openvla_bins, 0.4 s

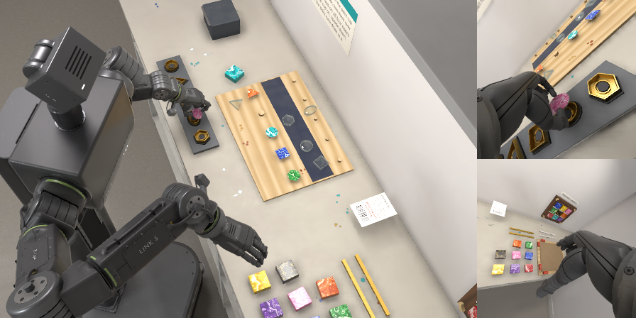R 2 181 1159, 1 52 85, 97 20 -14, 81, tips 13 -10 103, 18 89 104, 3 90 105, -11 90 102, -24 88 86. L -136 -151 1841, 3 52 85, -94 31 -15, 16, tips 14 -19 91, 14 -58 92, 6 -38 54, -9 -35 49, -18 -34 44. Base. Camera 1531, -2 -52 -85

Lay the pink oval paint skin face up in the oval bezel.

128 128 128 128 128 128 255 128 128 128 128 128 128 128 128 128 128 128 128 128 128 128 120 133 137 124 129 126 2 128 128 128 128 128 128 128 128 128 128 128 128 128 128 128 128 128 128
